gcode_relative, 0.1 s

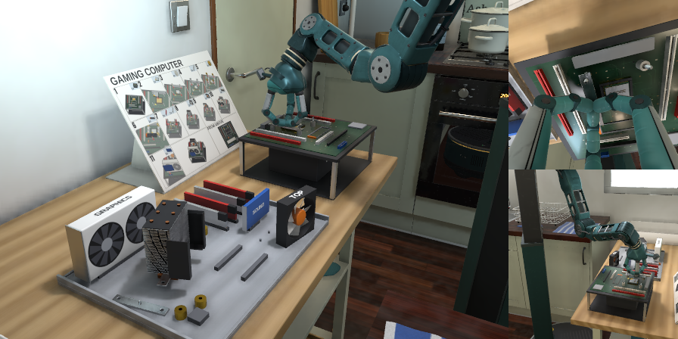R 345 -326 124, -1 1 -100, -97 -24 1, 0, tips 0 -8 136, 7 4 136, -6 3 136. Base. Camera 431 759 488, 0 -91 -41, -100 0 0

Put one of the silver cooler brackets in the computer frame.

G91 G1 X0.0 Y0.0 Z0.0 A0.0 B0.0 C0.0 S2.3
